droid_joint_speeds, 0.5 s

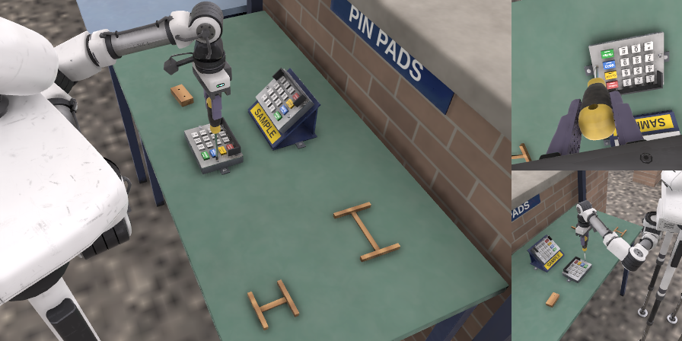R joints -79 102 67 115 -112 -104 155, 620 128 201, 0 0 -100, 30 96 0, 31. Torso joints 630. Base. Camera 99 -559 913, 47 49 -73, 73 -69 1

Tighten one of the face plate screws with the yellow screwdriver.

[-0.07, 0.17, 0.08, -0.02, -0.11, 0.15, -1.01, 0.81, -0.001, 0.000, 0.000, 0.000]
